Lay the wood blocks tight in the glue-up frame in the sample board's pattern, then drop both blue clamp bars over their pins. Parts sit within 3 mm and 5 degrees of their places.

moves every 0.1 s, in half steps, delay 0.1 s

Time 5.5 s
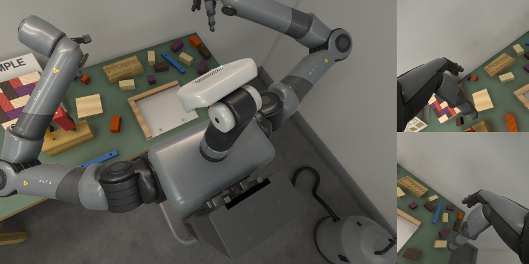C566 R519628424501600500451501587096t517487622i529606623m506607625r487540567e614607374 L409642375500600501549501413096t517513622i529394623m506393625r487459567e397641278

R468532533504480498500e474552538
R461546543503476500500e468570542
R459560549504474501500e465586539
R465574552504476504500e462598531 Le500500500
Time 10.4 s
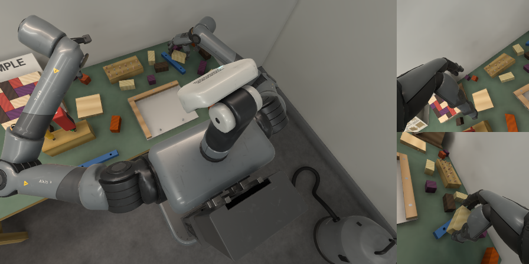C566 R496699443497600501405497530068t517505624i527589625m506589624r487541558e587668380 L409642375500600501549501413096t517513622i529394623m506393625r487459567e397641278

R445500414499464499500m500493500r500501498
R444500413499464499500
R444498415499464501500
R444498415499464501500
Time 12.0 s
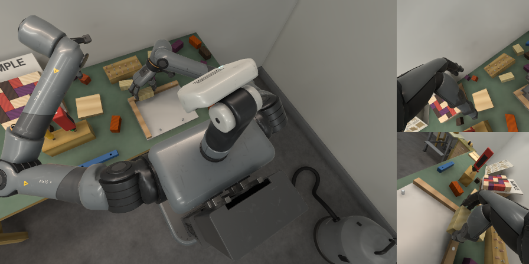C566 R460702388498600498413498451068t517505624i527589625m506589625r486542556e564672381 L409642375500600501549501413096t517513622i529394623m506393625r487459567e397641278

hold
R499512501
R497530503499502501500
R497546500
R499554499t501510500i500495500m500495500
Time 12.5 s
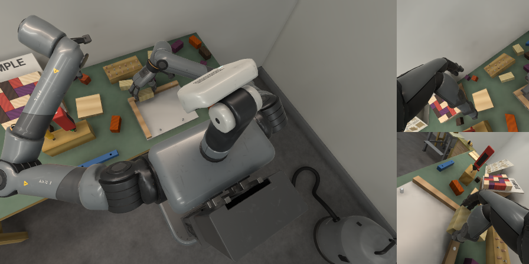C566 R460705388498600498413497452068t517505624i527589625m506589625r486542556e564673381 L409642375500600501549501413096t517513622i529394623m506393625r487459567e397641278

R500544500t500503500i500498500m500498500
R500528503t500499500i500501500m500501500
R501514501t500499500i500501500m500501500
Rt500499500i500502500m500502500
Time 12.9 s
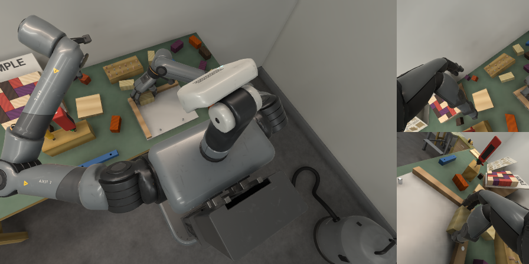C566 R459715388497600498413497452070t517504624i528590625m506590625r486542556e564676378 L409642375500600501549501413096t517513622i529394623m506393625r487459567e397641278

R500502500t500498500i500503500m500503500
Rt500497500
R495492493i500501500r500499502
R489486488500500503500r500499505
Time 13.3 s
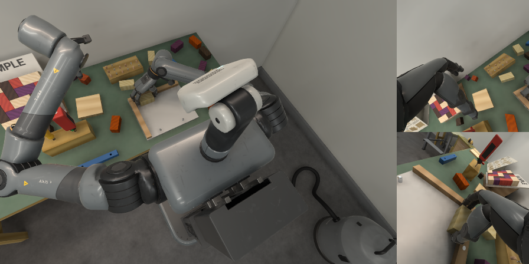C566 R459716388497600498413497452075t517502624i528593625m506593625r486542556e564676378 L409642375500600501549501413096t517513622i529394623m506393625r487459567e397641278

R482490487r500499505
R477496490r500499505
R477498493
R484500497
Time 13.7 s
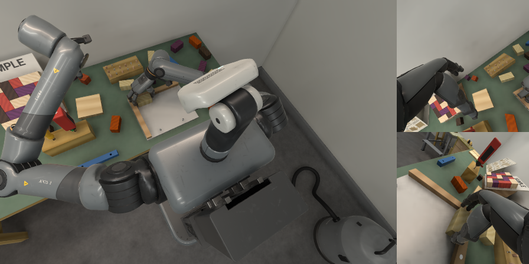C566 R456714386496600498413496452077t517500624i528593625m506593625r487541562e562676378 L409642375500600501549501413096t517513622i529394623m506393625r487459567e397641278

R497498500r500500501
R507498504
R507498504
R503500503r500500501
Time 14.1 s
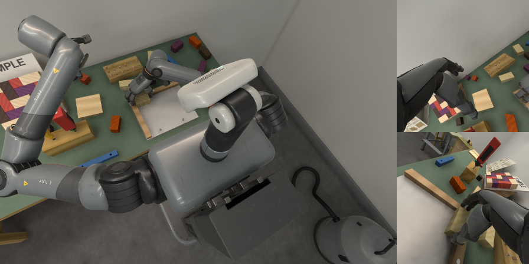C566 R454713386496600498413496452077t517499623i528593625m506593625r487540564e561676378 L409642375500600501549501413096t517513622i529394623m506393625r487459567e397641278

Rr500500502
Rr500500502
R501496499r500500502 L501502501500502500500t500497501i500502501m500503500
R504478501 L510512509500510500500t500492502i499508501m500508500
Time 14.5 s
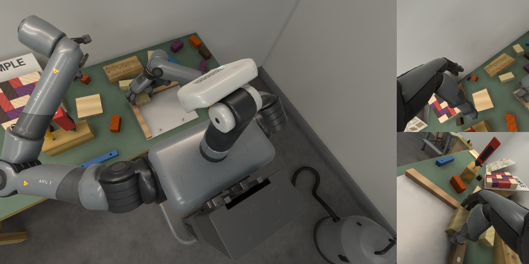C566 R455713386496600498413496452077t517500623i528593625m506593625r487540565e561676378 L409642375500600501549501413096t517513622i529394623m506393625r487459567e397641278

R506460505500504500500t500503500i500497500m500497500 L522526517500520500500t500488502i499511501m500512500
R515458516500514500500t500509500i499492500m500492500 L531536525500528500500t500489501i499512500m500512500
R527466527500526500500t500512500i499488500m500488500 L536544532500532500500t500489500i499511500m500512500
R535478533497534500500t500512500i499488500m500488500 L540546536501536501500t500491499i499512500m500512500
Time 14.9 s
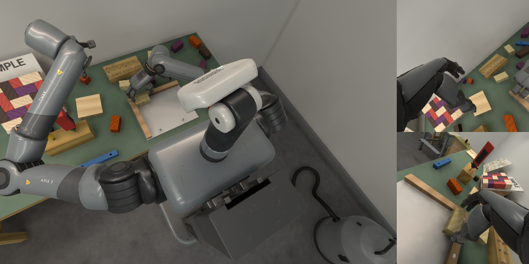C566 R456707388496600498410496456071t517503624i527590625m506590625r487540566e563674380 L413647378500600501537501407079t517502624i528406625m506405625r487459567e398644280

R535490536499536499500t500502500i500499500m500499500 L542546534503536500500t500490500i499512500m500512500
R533498538500538500500t500506500i500498500m500498500r500500499 L540544533501536499500t500489500i499505500m500510500
R533500538500538500500t500502500i500497500m500497500r500500501 L539546532500536500500t500495500m500502500
R533500538500538500500t500504500 L537546533501536501500t500501500i500502500m500501500
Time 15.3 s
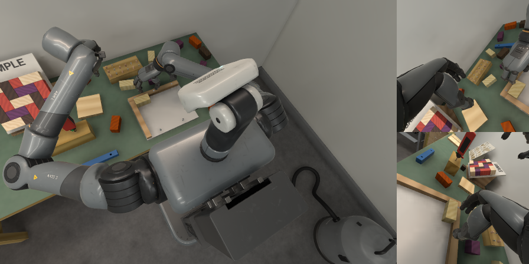C566 R464704395496600499402495482054t517512624i527582625m506582625r487540566e572676378 L422657386500600501510501401053t517490624i527419625m506419625r487459567e400649283

R535500536501536499500t500503500i500498500r500500501 L539546535503536500500t500497500i500504500m500502500
R535500536501536499500t500509499i500496499m500496499r500500497 L540546533501536499500t500497500i500502500
R533500538500538500500t500501500i500499500m500499500r500500499 L539546532501536499500t500491499i500503500m500505499r500500498
R533500538500538500500t500498500 L537546533501536499500t500498500i500501500m500501500r500501500
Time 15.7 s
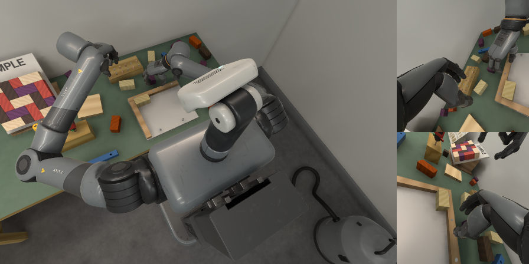C566 R472704404496600500401496511043t517518623i526577625m506577625r487540566e579678375 L430667394500600502482502402048t517486624i526422625m506422625r487459567e403653289

R535500539500538500500i500502500r500500502 L539546535501534499500t500497500i500503500m500502500
R533502538500536500500i500501500m500501500r500500501 L540546533501534501500t500502500i500500499m500499500r500500501
R535500536501536499500 L540546533501536501500i500499500m500499500
R535498536501536499500 L537546533501536499500i500499500
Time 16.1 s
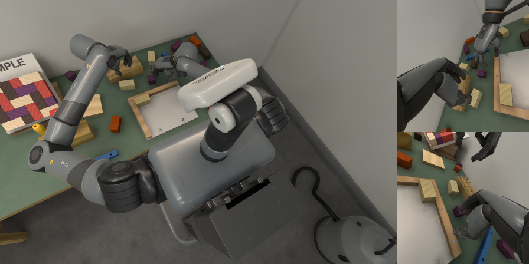C566 R479704412496600501408496539045t517516623i526577625m506577625r487540567e584680371 L439678401500600502456502410042t517482624i526424625m506424624r487460567e407656296

R533500538500538500500 L537546533501536499500
R532500539500538500500 L539546532501536499500
R533502538501536499500 L539544535503536500500
R533500538501536499500 L539546535501536501500
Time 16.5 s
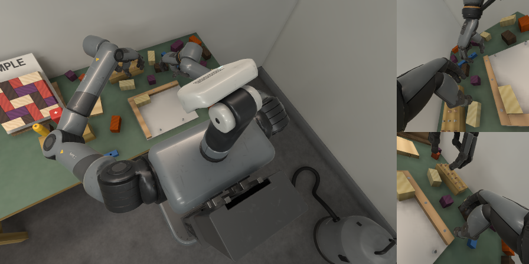C566 R487704421497600502423496564045t517516623i526578625m506578625r487540567e586682369 L448688409502600502433503426044t517484623i526422625m506423624r487460567e413658306

R535500536500538500500 L539546532500534500500
R535500536500538500500 L539548532501534499500
R533500538500538500500 L536550532501534499500
R532500539500536500500 L528544525500530500500
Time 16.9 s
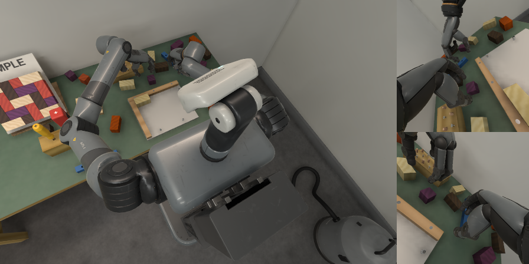C566 R495704429498600503445496583045t517516623i526578625m506578625r487540567e585683367 L456699416503600502415503447044t517484623i526422625m506423624r487460567e422658318

R533500538501536499500 L521536519501522501500
R535500536501536499500 L510518509501512501500
R533500538500538500500 L503506503
R532498536500538500500
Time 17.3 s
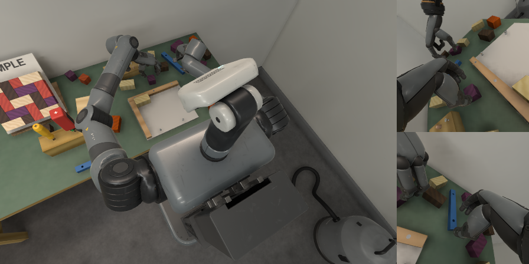C566 R502704438499600504470496595045t517516623i526578625m506578625r487540567e583684367 L462707421503600501407503462044t517484623i526422625m506423624r487460567e431657326

R532498536500538497500
R533500538500536497500
R535500539500536500500
R535500539500538500500
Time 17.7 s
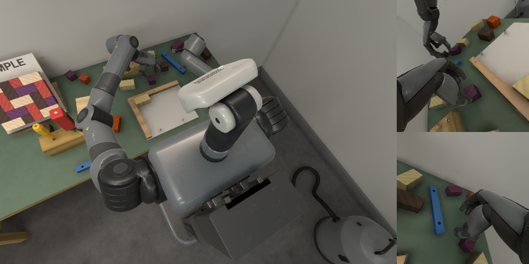C566 R510704446501600503499497600045t517516623i526578625m506578625r487540567e579684368 L461707421503600502407503462044t517484623i526422625m506423624r487460567e431657326

R533498538500538500500
R533500538500536500500
R533500538501536499500
R533500538501538499500
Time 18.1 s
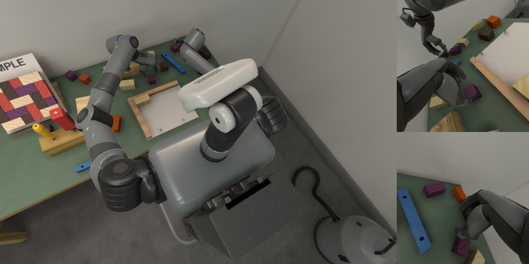C566 R518704455501600503527497596045t517516623i526578625m506578625r487540567e574683371 L461707421503600502407503462044t517484623i526422625m506423624r487460567e431657326

R533502538500538500500
R532506536500536500500e479482521
R532510536500536500500e479480521
R533512535501538499500
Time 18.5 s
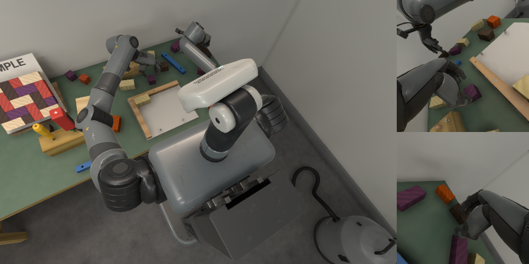C566 R525704463502600502554497584045t517516623i526578625m506578625r487540567e569679375 L461707421503600502407503462044t517484623i526422625m506423624r487460567e431657326

R532514534501536499500
R529514531500534500500
R523514526500528500500
R514508515500516500500
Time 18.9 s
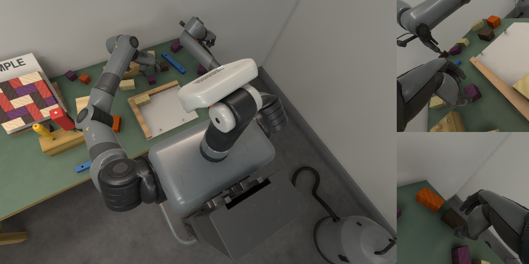C566 R532707471503600502575497566045t517516623i526578625m506578625r487540567e562675379 L461707421503600502407503462044t517484623i526422625m506423624r487460567e431657326

hold
hold
hold
L499520499501498499500
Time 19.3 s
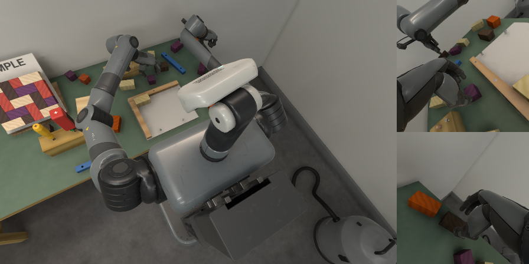C566 R534709473503600501580497560045t517516623i526578625m506578625r487540567e560673381 L461707421503600502407503462044t517484623i526422625m506423624r487460567e431657326

R500500503501500501500 L497540497503496497500t500497500i500503500m500502500
L499546499t500492500i499508500m500508500
L500540500t500498500i500502500m500502500
L500524500t500495500i500502500m500502500r500500499
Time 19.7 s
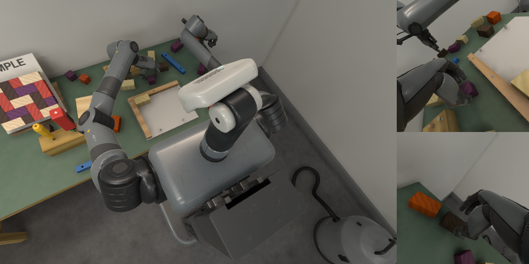C566 R534709473503600502580497560045t517516623i526578625m506578625r487540567e560673381 L461714421504600503408505461039t517481623i526426625m506425624r487460567e432660325

Lt500491498i500504499m500503499r500500497
R500498500 Lt501486498i499507499m500506499
L500496500r500500497
L500480500t501489498i500506499m500506498r500500497
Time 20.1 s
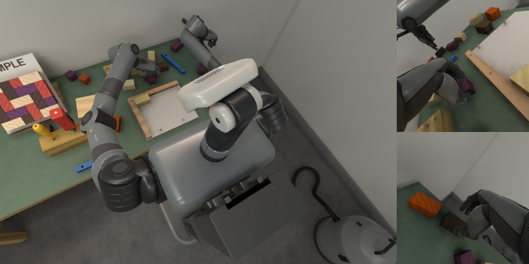C566 R534708473503600502580497560045t517516623i526578625m506578625r487540567e560673381 L461717421504600503408505461032t517476623i526428624m506428624r487460564e433660325

L500458497t501488498i499507499m500507498r500500497
L499436486500498500500r500500497
L499424467r500500497e453490469
L496436438500496500500e439502443
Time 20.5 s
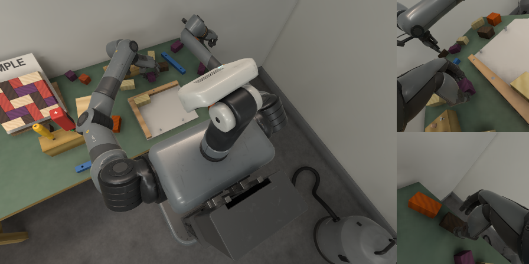C566 R534709473502600502580497560045t517516623i526578625m506578625r487540567e560673381 L461709419504600503408505460031t517476624i526429625m506428624r487460561e430659323

L493456411499492499500r500499498e433516419
L494474398499492499500
L495488394499492499500
L497500395499492499500r500499499
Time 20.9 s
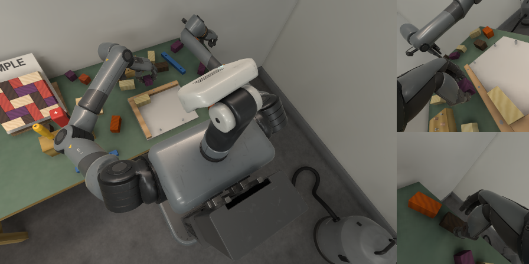C566 R534708473503600502580497560045t517516623i526578625m506578625r487540567e560673381 L460698402503600503410504456031t517477624i526429625m506429624r487459558e416662307

L495510400499494499500
L497516422499496499500
L497516449497496500500
L499510477
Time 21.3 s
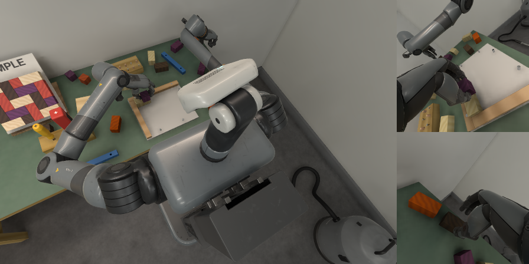C566 R534708473502600502580497560045t517516623i526578625m506578625r487540567e560673381 L459699381503600504413505451031t517477624i526429625m506429624r487458557e408665287

L500504494
hold
hold
hold
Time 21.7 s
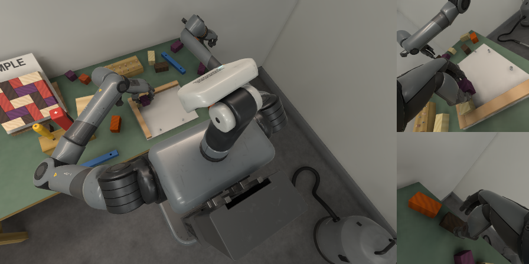C566 R534708473502600502580497560045t517516623i526578625m506578625r487540567e560673381 L459701378503600503413504450031t517477624i526429625m506429624r487458557e408665284

hold
hold
R500520500500500497500 L500514500
R499540499t500503500i500497500m500497500 L500532500
R499544499t500509500i499492500m500491500 L500548500
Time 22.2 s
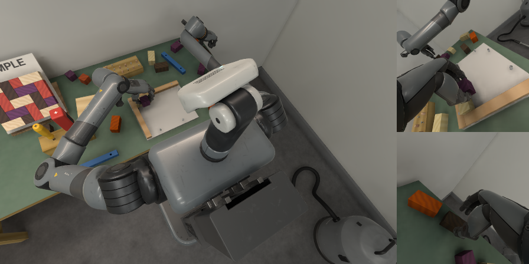C566 R534711473504600502580496560045t517516623i526578625m506578625r487540567e560673381 L459703378503600502413504450031t517477624i526429625m506429624r487458557e408666284

R499538499t500502500i500498500m500497500 L500554500t501490498i500505499m500504499r500499499
R500524500t500505499i500498499m500498499r500500499 L500544500t500497500i500502500m500501500r500500499
Rt501509498i500497499m500497498r500500497 L500530500t500501500i500499500m500499500r500501500
Rt501514497i499493499m500494498 L499516501t500501500i500499500m500499500r500501501
